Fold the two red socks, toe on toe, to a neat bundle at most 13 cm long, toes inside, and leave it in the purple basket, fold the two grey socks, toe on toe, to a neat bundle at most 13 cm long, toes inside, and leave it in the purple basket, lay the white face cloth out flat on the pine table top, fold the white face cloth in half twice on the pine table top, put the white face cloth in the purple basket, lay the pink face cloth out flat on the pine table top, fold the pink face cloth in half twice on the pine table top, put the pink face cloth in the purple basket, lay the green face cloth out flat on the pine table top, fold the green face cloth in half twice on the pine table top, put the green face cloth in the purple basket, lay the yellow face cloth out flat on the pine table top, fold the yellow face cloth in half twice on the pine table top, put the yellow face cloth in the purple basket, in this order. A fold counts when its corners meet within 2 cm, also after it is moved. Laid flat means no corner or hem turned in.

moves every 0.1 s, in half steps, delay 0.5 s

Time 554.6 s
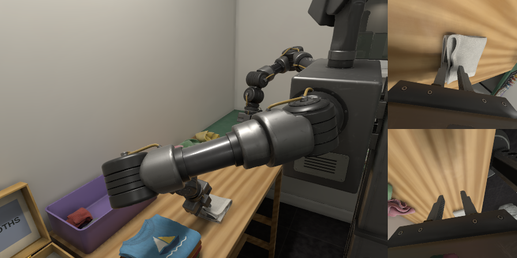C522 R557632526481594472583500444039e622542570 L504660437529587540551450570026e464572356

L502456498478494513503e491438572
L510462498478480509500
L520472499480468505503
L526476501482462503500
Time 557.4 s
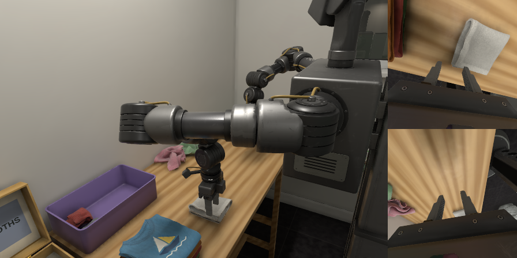C522 R557632526481594472583500444039e622542570 L510652427502600503546496589051e464556392

L500522500
L500518500
L500514500
L500508500
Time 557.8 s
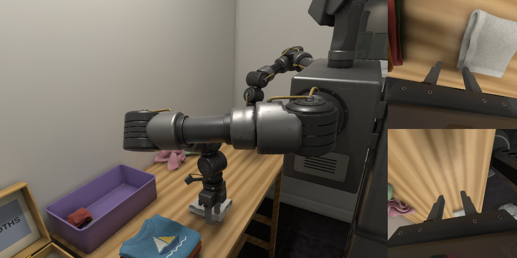C522 R557632526481594472583500444039e622542570 L510659424500600500554500584051e465562394

hold
hold
hold
hold
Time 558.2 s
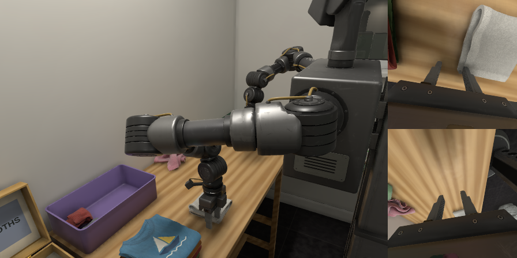C522 R557632526481594472583500444039e622542570 L510663424500600500554500584051e466565394

L498490500504500496500
L498478502508500494500
L496464502510498492500
L494456502512500492500
L494456504512500492500
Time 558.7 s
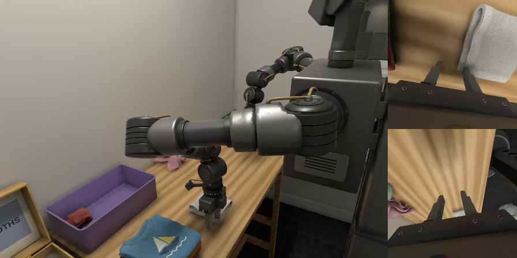C522 R557632526481594472583500444039e622542570 L510664424500600500554500584050e466566393

L496464504510500492500
L498478502
L500492500502500498500
hold
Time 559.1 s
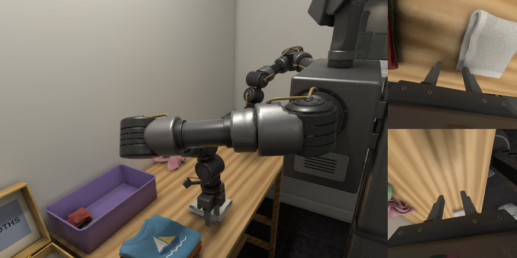C522 R557632526481594472583500444039e622542570 L509659425504600506554493584051e464563388

hold
L493508520504498498497
L486518542506498496495
L482524553506498496500
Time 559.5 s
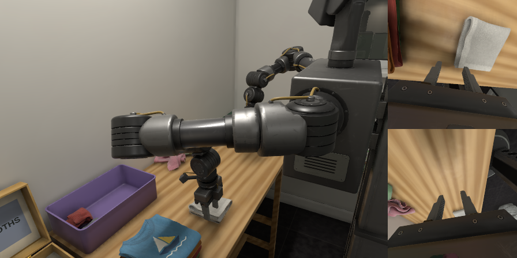C522 R557632526481594472583500444039e622542570 L508653425508599511553486584051e462559380

L484526551506498496500
L489528534
L495530514e504516508
L500528502e504518504
L500528498e504522500
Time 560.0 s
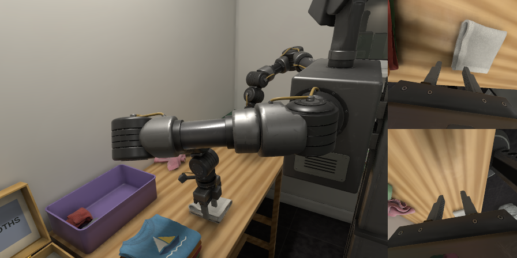C522 R558632526481594472583500444039e622542570 L508654427508599513552484584051e462560380

L500524500e502518498
L500520500e502516498
Le502512498
hold
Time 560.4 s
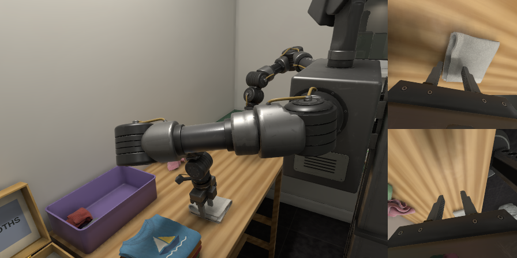C522 R557632526481594472583500444039e622542570 L505660436511598516551481584046e463565382

hold
hold
L500504502502500500495
L502502502504500498500
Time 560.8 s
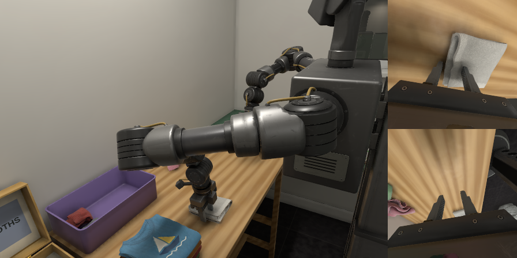C522 R557632526481594472583500444039e622542570 L505665436510598516551481584046e463568382

L504502504506500496500
L502504504504500496496
L504502506504500496500
L504502506504500498496
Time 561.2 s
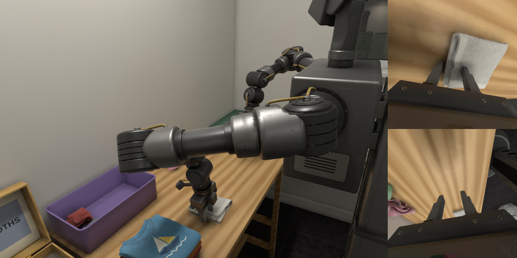C522 R557632526481594472583500444039e622542570 L505665436510598517551480584046e464569381

L506502506504500498500
L504502506502500500496
L504500506
L504500506500500500496
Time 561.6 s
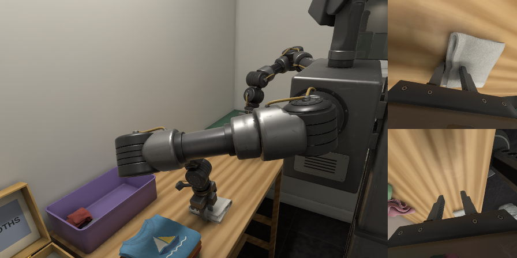C522 R557632526481594472583500444039e622542570 L505665437513597520551476583037e463570379

L504500506
L504502504498500500496
hold
L502502502500500500496
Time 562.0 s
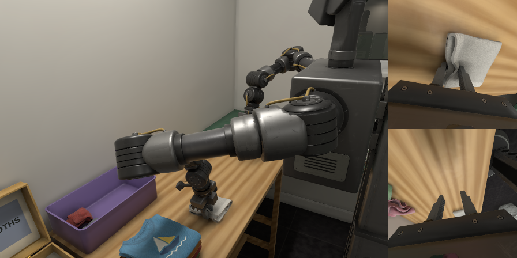C522 R557632526481594472583500444039e622542570 L506665438513596523551474582030e463571378

hold
L500502500500500500496
hold
L500502498498500500496
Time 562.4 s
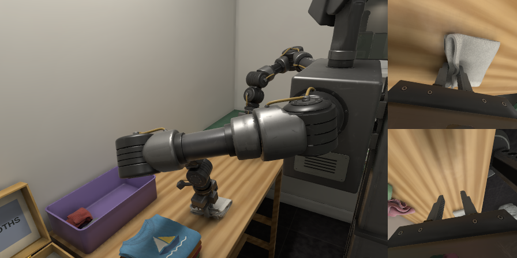C522 R557632526481594472583500444039e622542570 L507665439514596522551474582022e464571379

hold
L500502498500500500496
hold
L500504498500500500496
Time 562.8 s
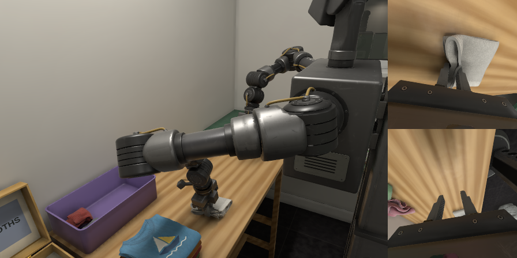C522 R557632526481594472583500444039e622542570 L507664439514596523551473582017e464571379

hold
L500502500498500500505
hold
hold
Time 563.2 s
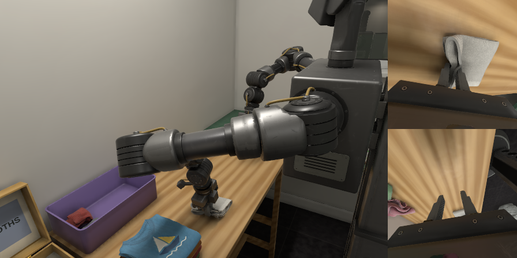C522 R557632526481594472583500444039e622542570 L507664439514596523551473582015e464570379

L500504498
L500502498
L500498500
L500492500498500502500
L502484502
